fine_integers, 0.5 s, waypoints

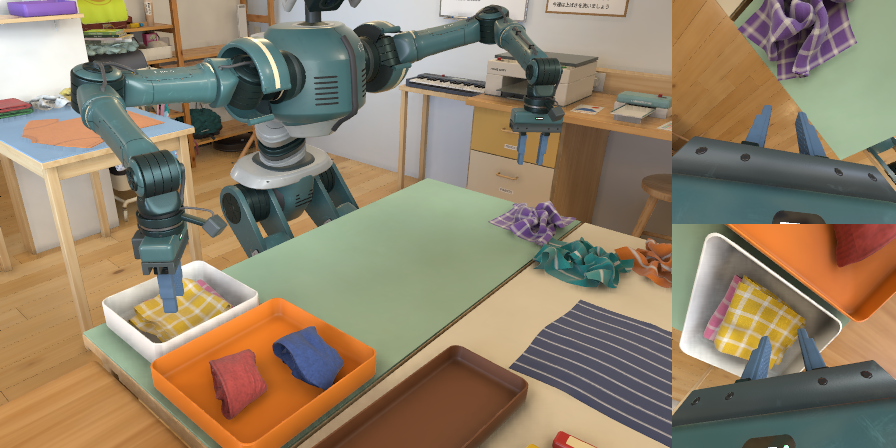R 309 -603 80, -1 1 -100, 72 -69 -1, 38. L 468 295 119, -1 0 -100, -77 -63 1, 35. Base. Camera 1028 -982 565, -62 66 -42, 73 69 -1
30917,-60275,7964,-28813,-12260,119,3793,46798,29461,11893,28325,-13424,-63,3457,0,0,0

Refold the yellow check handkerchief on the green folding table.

29342,-66918,8537,-31225,-3784,-8,3793,46795,29462,11897,28324,-13424,-60,3457,12,-8,-1
